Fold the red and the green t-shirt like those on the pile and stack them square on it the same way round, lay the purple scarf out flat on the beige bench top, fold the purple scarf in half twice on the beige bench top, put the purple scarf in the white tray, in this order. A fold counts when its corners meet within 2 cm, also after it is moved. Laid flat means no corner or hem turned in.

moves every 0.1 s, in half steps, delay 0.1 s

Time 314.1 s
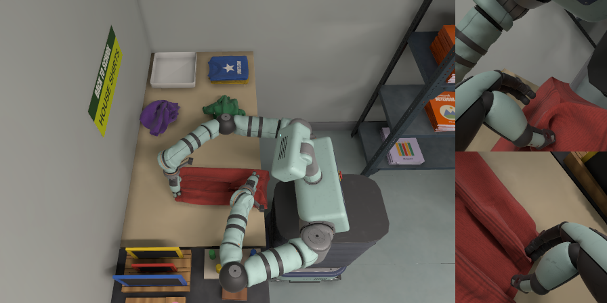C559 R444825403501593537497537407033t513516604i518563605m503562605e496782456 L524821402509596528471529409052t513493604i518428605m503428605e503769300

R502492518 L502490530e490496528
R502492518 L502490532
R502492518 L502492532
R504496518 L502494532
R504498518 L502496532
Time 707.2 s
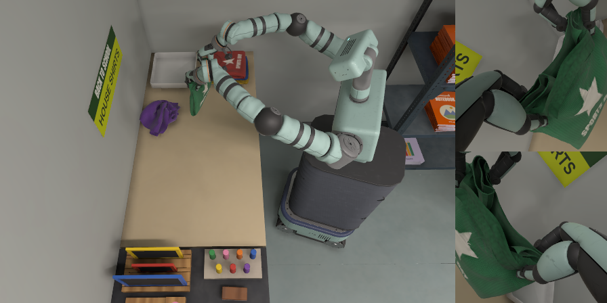C559 R472754517492600503401492508002t511529606i519542606m503544606e570722535 L461754486493600503576507435005t514473605i518455606m502456606e533714407

B541476466
B535480471
B528484477
B520488483
B512493490
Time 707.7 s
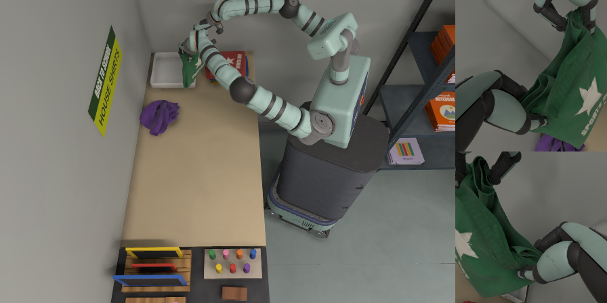C559 R467754553492600503402492520002t511529606i519542606m503544606e566721562 L452754524493600503568507427005t514473605i518455606m502456606e513714439

hold
hold
hold
hold
hold
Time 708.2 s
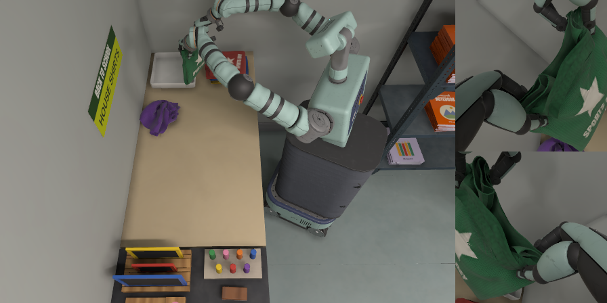C559 R467753555492600504403491521002t511529606i519542606m503545607e565722566 L452753526493600504567508426005t514473605i518455606m502456606e511714444

hold
hold
hold
hold
hold
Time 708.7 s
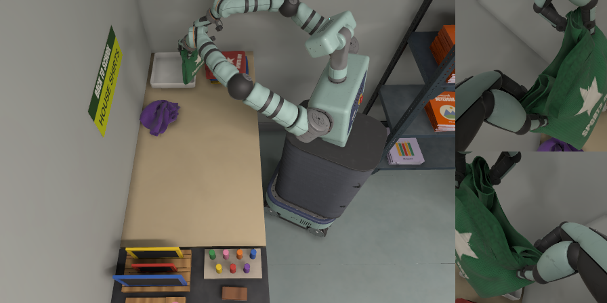C559 R467753556492600504403492521002t511529606i519542606m503545607e565722566 L452753526493600504567508426005t514473605i518455606m502456606e510714445

hold
hold
hold
R516498510501498498500 L518498508501498498500
R526500522499498497500 L532500519499496497500
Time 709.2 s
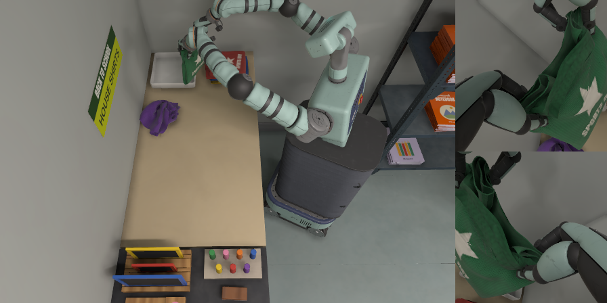C559 R467753556493600504402492520002t511529606i519542606m503545607e565722566 L452753527493600504567507426005t514473605i518455606m502456606e510714445

R537502534498496495500 L545500530498494495500
R543504542498496493500 L554502535498494493500
R545504543498496493500 L555504536498494493500
R543504540498496493500 L556506534498494493500
R544506538498494493500 L555506531498492493500
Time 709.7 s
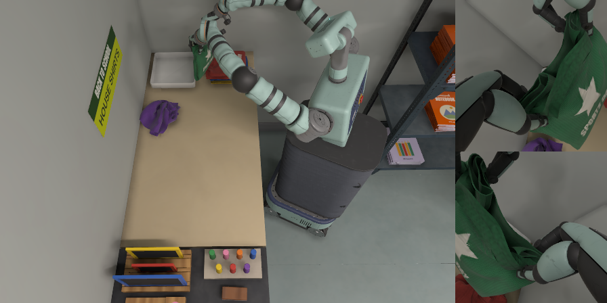C559 R477755566498600502401497517002t511529606i519542606m503545607e572722576 L465755536498600502572502430005t514473605i518455606m502456606e514711450

R545506536498494493500 L555506531498492493500e521492537
R545504536498496493500 L557506532498494493500e523492537
R543506534496496492500 L557506532498494493500
R544508532499496491500 L555506529498494493500
R543506529499496491500 L554508527500494494500
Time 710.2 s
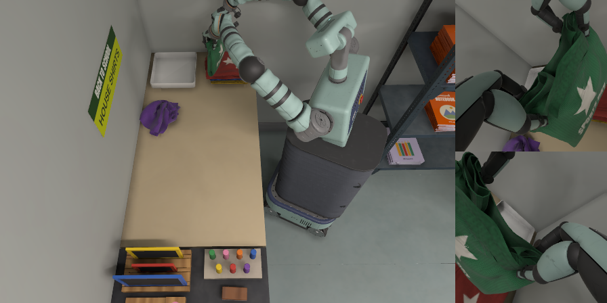C559 R489758577504600500401504512002t511529606i519542606m503545607e582723586 L480758545505600500576496435005t514473605i518455606m502456606e520708458

R543506529499496491500e527504520 L555508525500494494500
R543508529501498492500e528502518 L555508525499494491500
R545510528501498492500e528502518 L555508525499496491500
R543510527499496491500 L557508526501496492500
R543508527498496493500 L557510524500494494500
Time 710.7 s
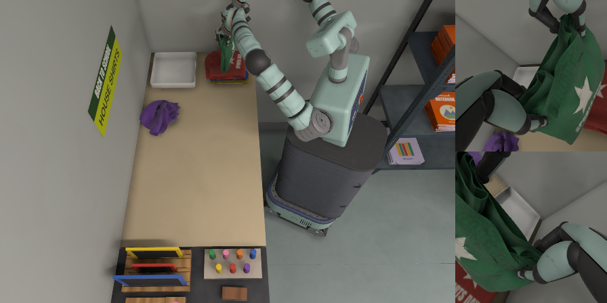C559 R501761586511599500401511509002t511529606i519542606m503545607e591723593 L495761553512599500579490440005t514473605i518455606m503456605e526707466

R544510526500498494500 L556512523500494494500
R544510526501498492500 L556512523501496492500
R543512523499498491500 L556512521499496491500
R544512521499496491500 L556512521499496491500
R542512521501496492500 L554512521501496492500
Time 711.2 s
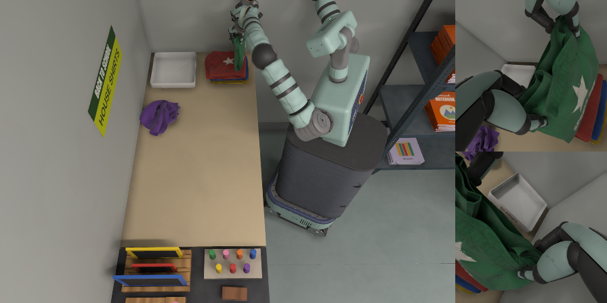C559 R513765593518598499402518506002t511529606i519542606m503545607e600725598 L511765561519598500581484444005t514473605i518455606m503456605e532707473

R533508515500498494500 L545508515500496494500
R524504510499500496500 L532504507e506512515
R512500502 L515502501501498498500e497512508
R503498497 L503500497
hold
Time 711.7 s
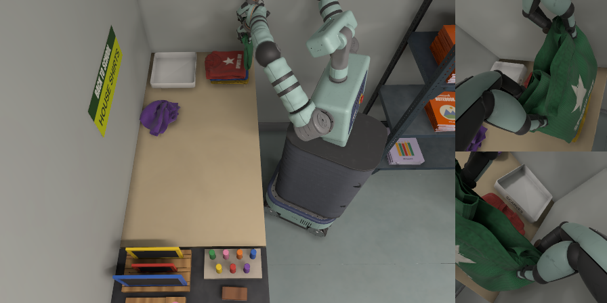C559 R519768597522598499403522505002t511529606i519542606m503545607e605727601 L519768565522597500582481446005t514473605i518455606m503456605e535708477

hold
hold
hold
hold
L502494494
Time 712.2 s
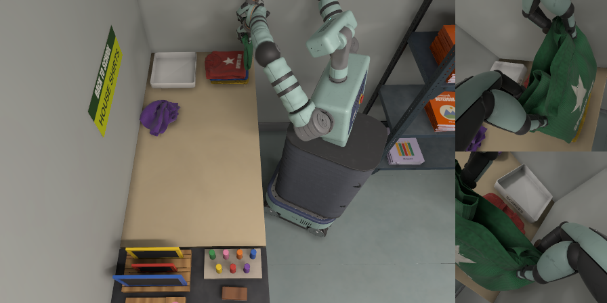C559 R519768597522598499403522505002t511529606i519542606m503545607e605726601 L519768565523597500582481446005t514473605i518455606m503456605e535708477

hold
hold
L501498496
hold
hold
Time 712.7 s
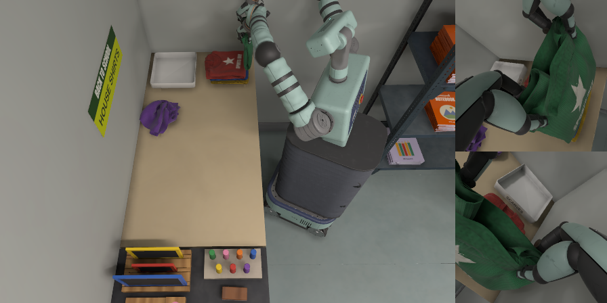C559 R519768597522598499403522505002t511529606i519542606m503545607e605726601 L519767564523597500582481446005t514473605i518455606m503456605e535708477

hold
hold
hold
hold
hold
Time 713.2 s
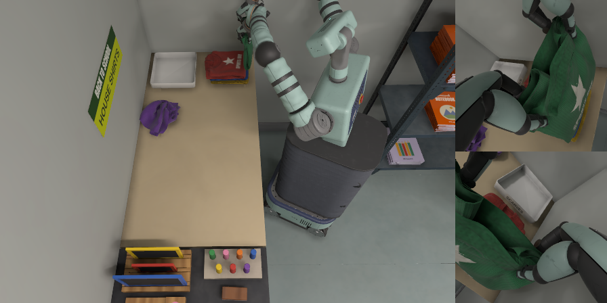C559 R519768597522598499403522505002t511529606i519542606m503545607e605726601 L519767564523597500582481446005t514473605i518455606m503456605e535708477

hold
hold
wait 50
R495504496 L493506496
R489514496503498499500 L487516495
R486524497 L486526497
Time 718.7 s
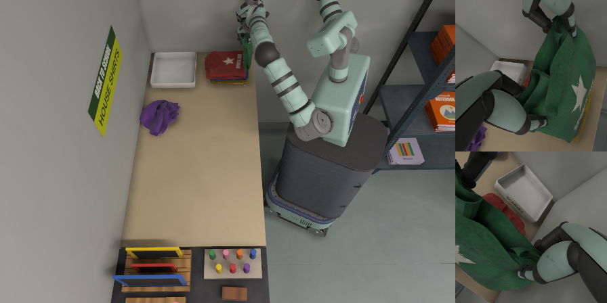C559 R518769597522597500403522505002t511529605i519542606m503545607e605727601 L518769564523597500582481446005t514473605i518455606m503456605e534709477

R489532496 L489532496
R492534497 L493534496
R492530497 L492532497
R482524496501500498500 L480524497
R467516497 L465516497501500498500
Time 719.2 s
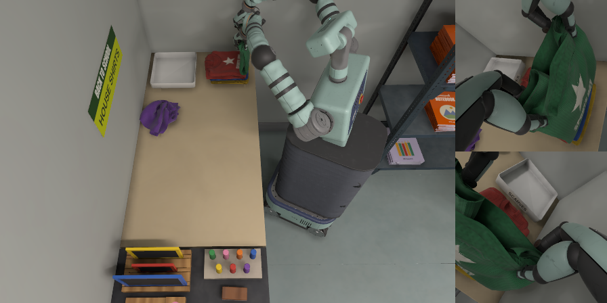C559 R515778597523597500403523504002t511529606i519542606m503545607e602730601 L515778564523597500582481446005t514473605i518455606m503456605e532713478

R459514497501500498500 L460514495501500496500
R460514495501500498500 L460516495
R463516496 L463516496501500498500
R467518497 L467518497
R469520498501500498500 L470520496
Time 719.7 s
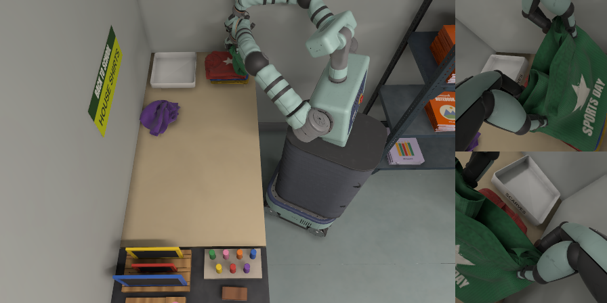C559 R503784597525597500403525504003t511529606i519542606m503545607e588735596 L503784564525597500581479446005t514473605i518455606m503456605e525722478

R469522498 L470522496500500500500
R470522496 L468522495501500498500
R470524496 L470524496
R472526497503500499500 L472526497501500498500
R474526495 L474528495
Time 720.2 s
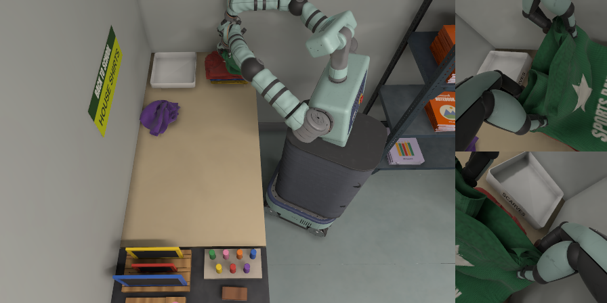C559 R494792597527596501404527504003t511529606i519542606m503545607e578741590 L494792564527596500581478446005t514473605i518455606m503456605e522731480

R476528496500500500500 L476528496
R478530497500500500500 L478528497500500500500
R480530495 L480532495
R482530496 L480532495
R482532496 L482532496
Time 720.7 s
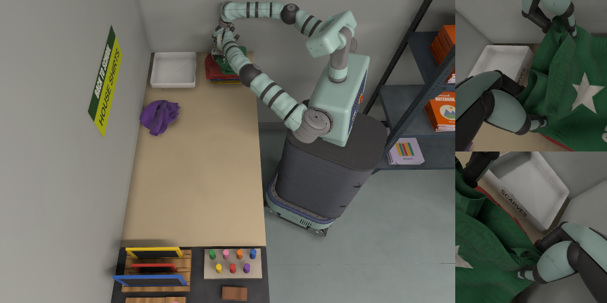C559 R487801597528596500404528504003t511529606i519542606m503545607e570748584 L487801564527596500581477446005t514473605i518455606m503456605e521741482

R484532497 L485532495
R491526497 L491526495
R496516494 L496518494
R502506494
hold
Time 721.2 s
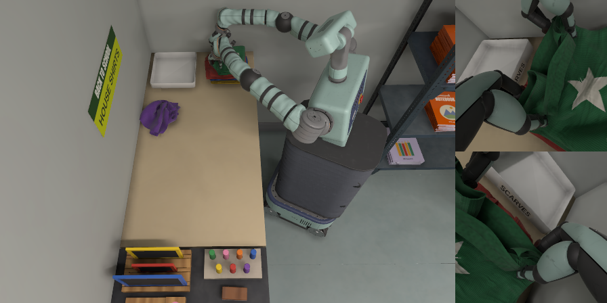C559 R484808597528596501404527504003t511529606i519542606m503545607e566753579 L484808564527596500581477446005t514473605i518455606m503456605e522748484

hold
hold
L502498494
hold
R504496495
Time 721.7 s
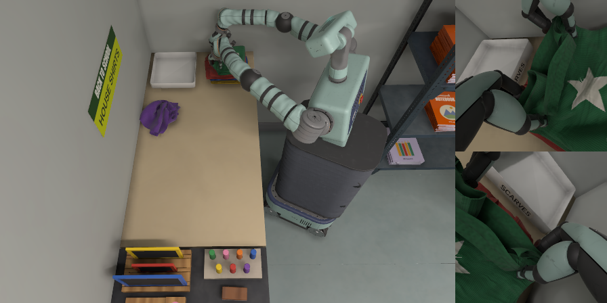C559 R484808597527596501404527505003t511529606i519542606m503545607e566753579 L484808564527596500581477446005t514473605i518455606m503456605e522748484

R504494493
hold
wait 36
Rt504522491i498490495m501495496 Lt501480492i499510495m501503497
Rt503501498i499508501m501510499 Lt500499498i500493500m501489500
Rt502485499i500521500m501518499 Lt499514499i499483500m501481500
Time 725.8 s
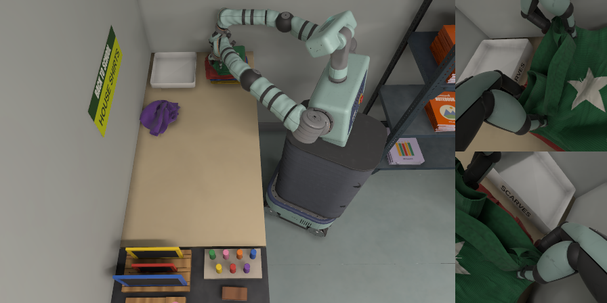C559 R484808597527596501404527505003t511529606i519543606m503546607e566753579 L484808564527596500581477446005t514473605i518455606m503456605e522748484

Rt502481499i499524499m500521499 Lt499517500i499479500m501478500
Rt501480500i499521498m500515499 Lt499519499i499480498
Rt500490500i499510499 Lt500509500i500490499
Rt500497500i500502500 Lt500502500i500497500m500498500
hold
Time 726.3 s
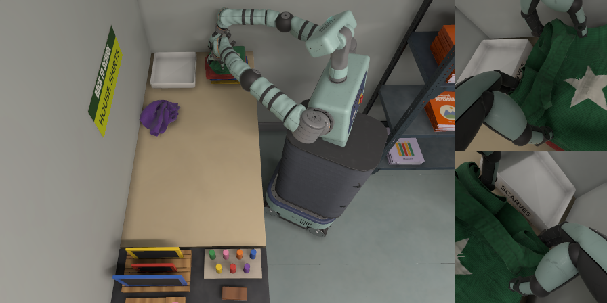C559 R484808597527596501404527504045t513510605i517569605m503567605e566753579 L484808564527596500581477446046t513490604i517431605m504432605e522748484

Li500502500
hold
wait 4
R503502497499500502500 L504500495501500503500
R501506498500500506500 L503502497500500506500
R496506499500500513500e507502511 L503502497500500513500e506494506
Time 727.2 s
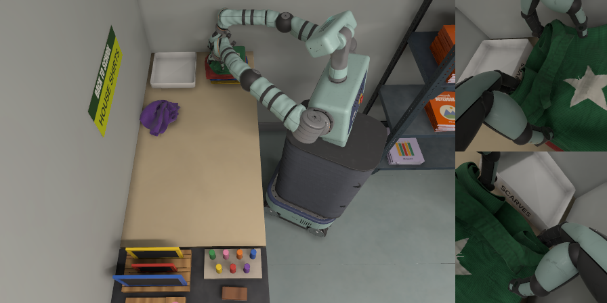C559 R484808597526596500404526504045t513511604i518568605m503568605e566753579 L484808564526597500581479446044t513489605i517433605m504432605e522748484

R494502498501500517500 L501500496501500517500
R494496498500500519500 L498496495501500517500
R495494496500500519500 L495494496500502519500
R493494496500500519500 L491496495500502519500
R493494496499500521500 L491494495502502520500
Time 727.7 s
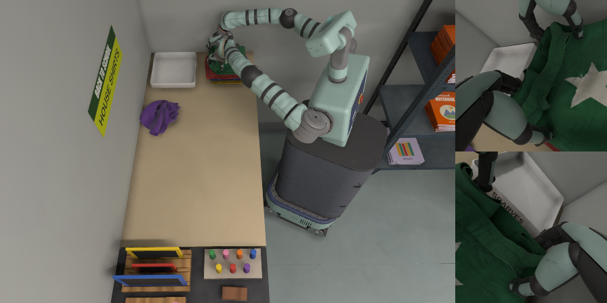C559 R481809597510599500401510504045t513511604i518568605m503568605e571752585 L482809565510600500583492445044t513489605i517433605m504432605e523743484

R492492497499500521500 L491492495502500520500
R492490497500500519500 L491492497500500519500e501508503
R491488497500500519500 L491490497500502519500e496512501
R489488494500500519500 L489488494500500519500e498506499
R489486496500500519500 L489488496499500521500e501508503
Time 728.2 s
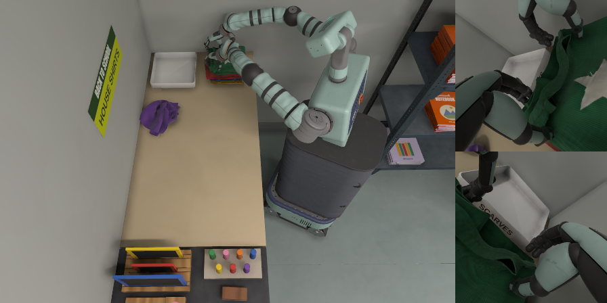C559 R477807597490599500401490504045t513511604i518568605m503568605e577753591 L478807565490600500583508445044t513489605i517433605m504432605e523740484

R491488497500500519500 L489488496500502519500e497512501
R489488496500500519500 L487490495500502519500e496514499
R486488497500500519500 L485488495500500519500e496516501
R484490497500500519500 L484492497500500519500e498520499
R484490497500500519500 L484492497501502517500
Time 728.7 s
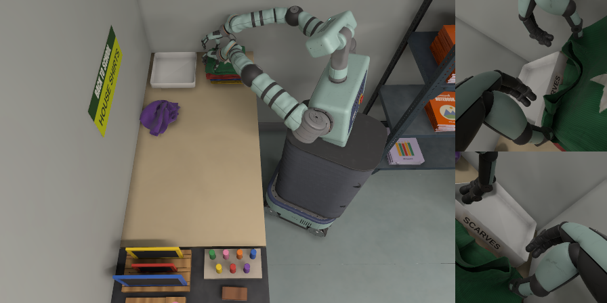C559 R472805597474597500403474504045t513511604i518568605m503568605e578754592 L474805565474596500580521444044t513489605i517433605m504432605e523741483

R485490495501500517500 L484494497501502517500
R487494495501500517500 L485494495501500517500e501520504
R485494495501500517500 L482494496501500515500e497524501
R485494495501502515500 L482496496499502515500e499524504
R483496494500502513500 L482498496499502515500e502522505
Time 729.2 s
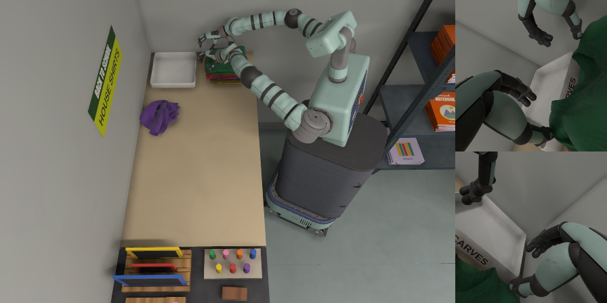C559 R467804597459591500409459505045t513511604i518568605m503568605e578758592 L468804565459591500575534443044t513489605i517433605m504432605e522744483

R483496494500500513500 L484496497500502513500e504520506
R489496494501500511500 L489496496501500511500
R496496494501500509500 L493496496499500508500
R499496496 L498496495
hold
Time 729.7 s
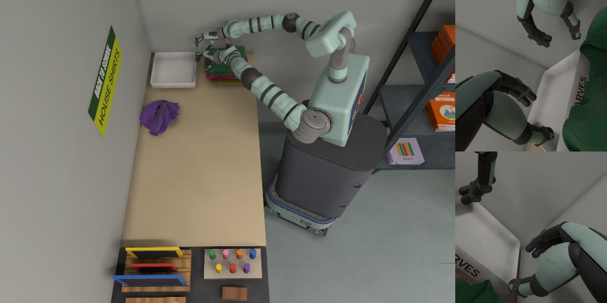C559 R462804598450587500413451505045t513511604i518568605m503568605e576762590 L464804565451587500571540442044t513489605i517433605m504432605e523747484

hold
hold
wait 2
R505494491
hold
hold
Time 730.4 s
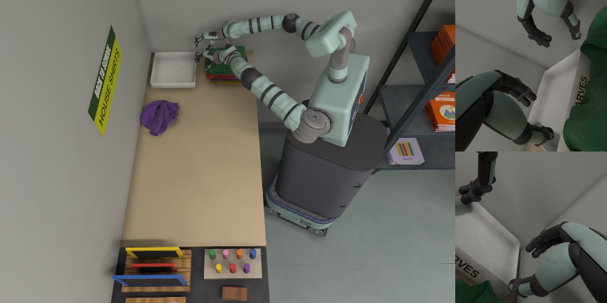C559 R462804597450587500413450505045t513511604i518568605m503568605e576762589 L464804565451587500571540442044t513489605i517433605m504432605e523747484

hold
R504486493501500496500 L502488494504502495500
R504476493501500492500 L500478494508504488500
R507468492501500490500 L501470492512506483500
R508462490502498488500 L503464491515506480500
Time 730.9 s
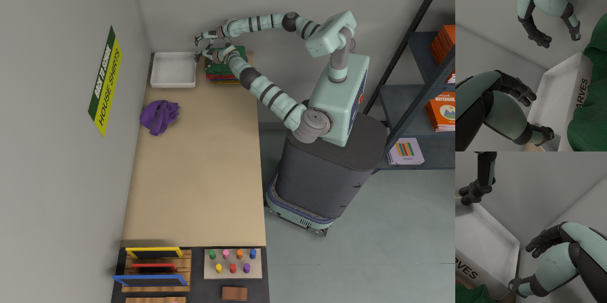C559 R462802597453588500412453505045t513511604i518568605m503568605e575760589 L464802565454589503572539442044t513489605i517433605m504432605e521745482

R510460491503498486500 L505460487514506477500
R511458493501500484500 L505458487513506479500
R511456491501500484500 L506456487509506480500
R512456489500500481500 L509456486503506480500
R520454486500500477500 L517456481496504482500
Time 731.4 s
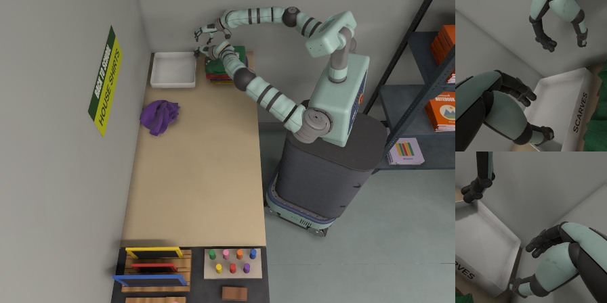C559 R464792596465594501406465503045t513511604i518568605m503568605e575752589 L465793563473595516575531442044t513489605i517433605m504432605e515736473

R527452482500500475500 L525454475491502482500
R532452479500502475500e494458487 L534450469489502483500e502468482
R538452475500502475500e496454488 L538450462487502483500e501462479
R546448471498500474500 L545450456487502483500
R548450470498502476500 L547450455486502485500
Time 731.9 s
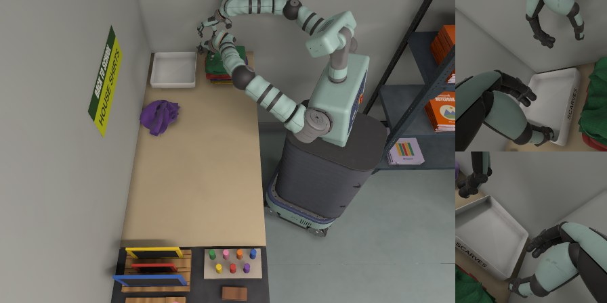C559 R472780592488599501401488504045t513511604i518568605m503568605e574740587 L472780556489599509578514438044t513489605i517433605m504432605e514726466

R541460474500502481500 L538458462487502487500
R529470482501500485500 L526470473492502491500
R514484490 L515484486496500494500
hold
hold
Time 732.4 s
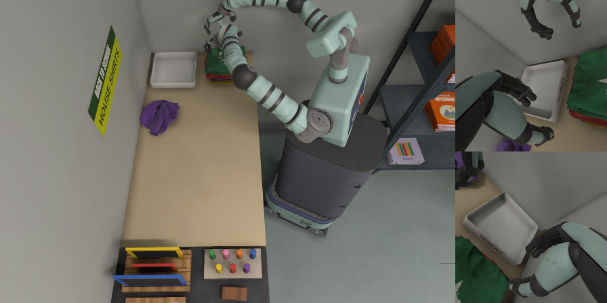C559 R481772587503600500400503505045t513511604i518568605m503568605e577732587 L481771548500600501577501436044t513489605i517433605m504432605e514718460

hold
hold
R504496495500500500500
R503496497 B501499504
L501498496 B504498514
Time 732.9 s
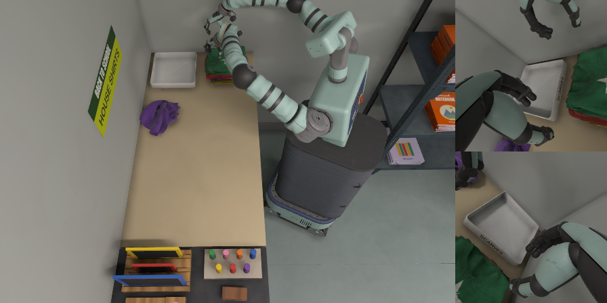C559 R481772587504600500400504505045t513511604i518568605m503568605e577732587 L481772548500600500577500437044t513489605i517433605m504432605e514718460

B509496529
B513493543
B517491555
B520491564
B521490569
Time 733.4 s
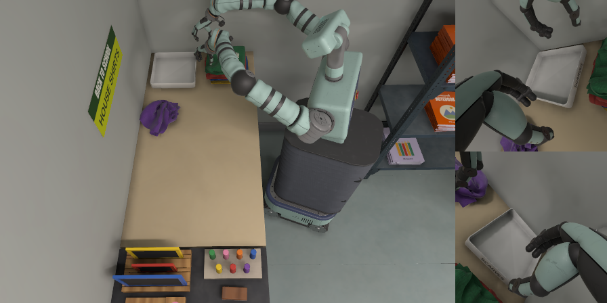C559 R464772573504600500400504492045t513511604i518568605m503568605e558733585 L469772535500600500585500447044t513489605i517433605m504432605e512719451

B521490569
B520490567
B519491561
B516493552
B512495540
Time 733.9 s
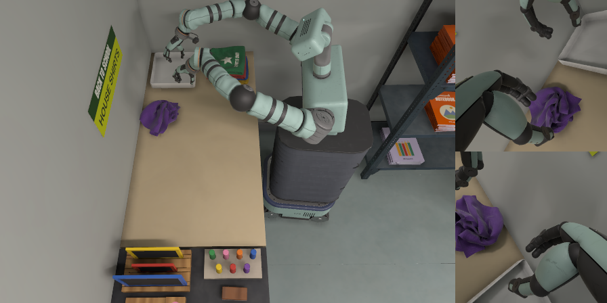C559 R434772539504600501406504467045t513511604i518568605m503568605e523732575 L449772503500600500596500470044t513489605i517433605m504432605e513718434

B507496525
B503498510
hold
hold
hold
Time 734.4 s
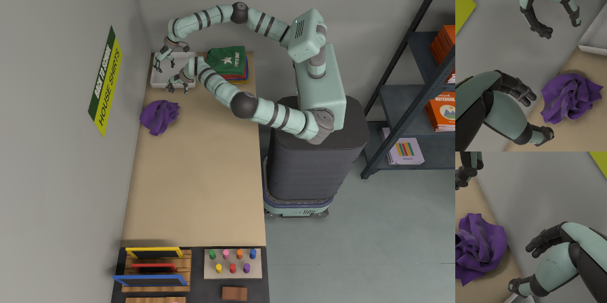C559 R427771526503600502409504459045t513511604i518568605m503568605e512732570 L444772492500600500598500478044t513489605i517433605m504432605e514718428

hold
R501518496500504500500t500504500i500497500m500498500 L506502483504500499500
R504538495499508502500t500506500i500495500m500495500 L513504468510500497500
R504552493499512502500i500495500 L518506453514500496500
R503562492499516502500t500505500i500495500m500495500 L521508444518500498500
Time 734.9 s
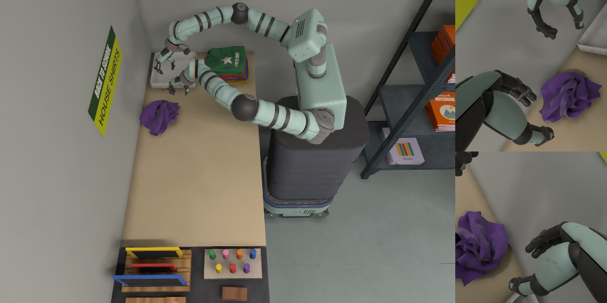C559 R427776526503600501408503462040t513513605i518565605m503566605e512734571 L445773489501600503598500478044t513489605i517433605m504432605e514718423

R503566492501518503500t500504500i500496500m500495500 L524510443518498496500
R503566492501516503500t500505499i500496499m500499500 L524512443518498496500
R502562494499516502500t500501500i500498500m500499500 L524512443518500496500
R503560497499516502500t500504499i500496499m500499500e492518487 L524512443519500494500
R503556497499516502500t501510498i500493499m500496499 L526512443519500494500
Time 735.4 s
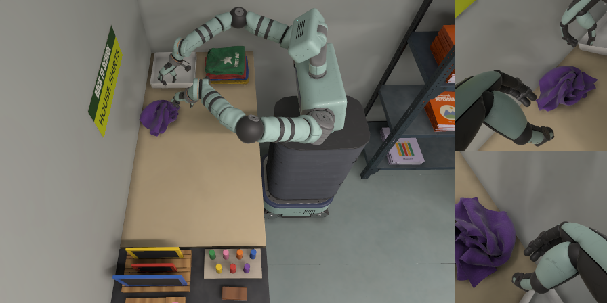C559 R427795525502600501403502477028t513520604i518559605m503561605e511740571 L451776474504598521598501479044t513489605i517433605m504432605e518720402

R501552496499516502500t500501500i500499500m500499500 L526514443518500496500e526518437
R502550494499514502500t500497501i500503501 L526514441521498494500
R503548497499512502500 L529514440525498494500
R501546498500510500500 L531516439527498494500
R501542498502508501500 L532518437527498494500
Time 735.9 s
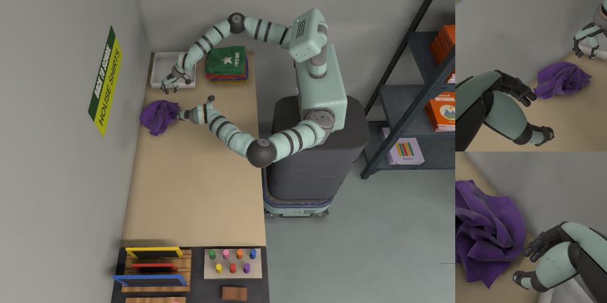C559 R427810524500600500400500491026t513521604i518558605m503560605e509744567 L458781459508591540598500480044t513489605i517433605m504432605e527726382

R501542496502508501500 L531518439530498493500
R501540498499508502500 L529516445530498493500
R502540501499506502500 L524516453530498493500
R504538501500504500500 L520514465530498493500
R504532501 L514510477523500495500
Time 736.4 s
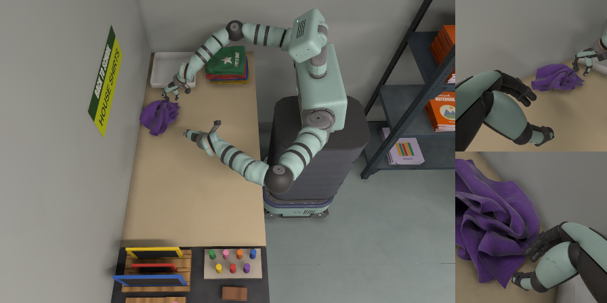C559 R426823523500600500400500498028t513519605i518559606m503560605e507751563 L466785444511576564599500483044t513489605i517433605m504432605e540736366

R501520503 L509506486515500499500
R503508503
R504500501 L504498501503500499500
hold
hold
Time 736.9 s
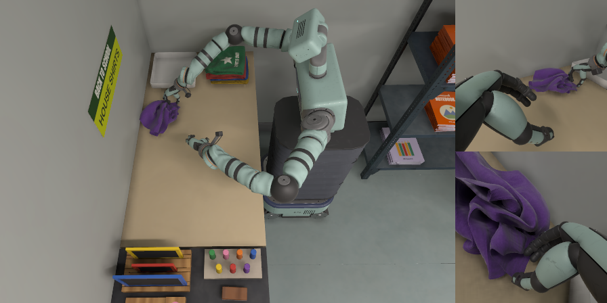C559 R426828523500600500400500499028t513519605i518559606m503560605e507755562 L468787440512567574599500483044t513489605i517433605m504432605e544742362

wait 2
R503498503
R501498504 L502496505
R501498504
hold
Ri500501499
hold
